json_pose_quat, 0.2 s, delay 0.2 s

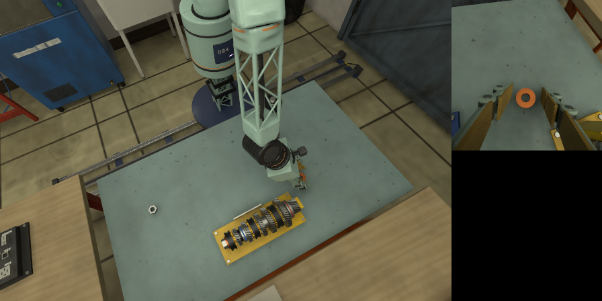R 856 -30 772, 22 48 -85, 91 -42 0, 64. Camera 1006 -376 1618, -42 14 -90, 45 89 -7
{"arm": {"position": [0.856, -0.030, 0.772], "rotation": [0.150, -0.810, -0.517, -0.232], "gripper": 0.064}}

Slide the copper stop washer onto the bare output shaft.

{"arm": {"gripper": 0.033}}
